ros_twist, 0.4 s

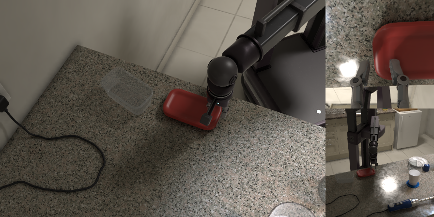R 348 -708 43, 0 1 -100, -71 -71 -1, 29. Camera 821 -1006 983, -50 14 -86, 35 93 -5

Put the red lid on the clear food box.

twist: {linear: {x: 0.001, y: 0.002, z: -0.013}, angular: {x: 0.00, y: 0.00, z: 0.00}}
gripper: {position: 0.029}
